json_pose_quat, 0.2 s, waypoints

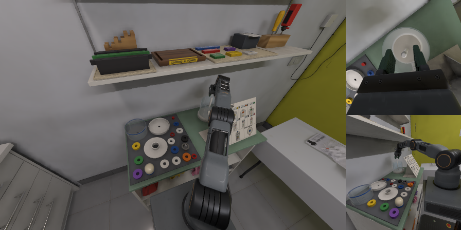R 654 -429 244, 50 -21 -84, -40 -92 -1, 45. Base. Camera 18 138 745, 69 -25 -68, -33 -94 0
{"arm": {"position": [0.654, -0.429, 0.244], "rotation": [0.055, 0.938, -0.197, 0.280], "gripper": 0.045}, "base": [0.000, 0.000, 0.000]}

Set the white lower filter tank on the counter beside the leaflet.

{"arm": {"position": [0.654, -0.429, 0.214]}, "base": [0.000, 0.000, 0.001]}
